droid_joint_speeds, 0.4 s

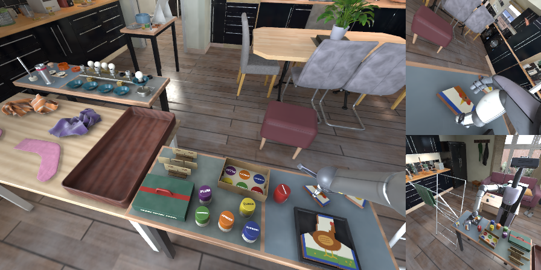R joints 111 19 17 81 77 36 -65, 601 -241 882, 0 0 -100, 76 -65 0, 57, tips 13 5 104, 20 74 105, 6 74 105, -8 34 55. Torso joints 836. Base. Camera 126 32 1510, 64 29 -71, 41 -91 0

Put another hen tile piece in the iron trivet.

[-0.05, -0.01, 0.01, -0.06, 0.03, 0.01, -0.02, 0.29, 0.000, 0.000, 0.000, 0.000, 0.000, 0.000, 0.000, 0.000, 0.000, 0.000, 0.000, 0.000, 0.000, 0.000, 0.000, 0.000]
